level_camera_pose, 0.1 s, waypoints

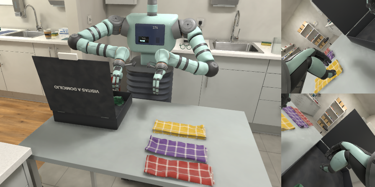R -120 461 1041, -5 97 -23, -20 -24 -95, 24, tips 13 21 104, 18 57 105, 4 58 105. L 83 462 997, -5 97 -23, 20 24 95, 23, tips 13 -21 104, 18 -57 105, 4 -58 105. Base. Camera 598, 0 43 90, 100 -1 0
R470615510495597477480476405024t500500500i500500500m500500500 L521616499495597477520524595023t500500500i500500500m500500500 B500500500

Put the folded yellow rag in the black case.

R471615510495597478480477405024 L522616499495597477520523595023m500500499 B522666501
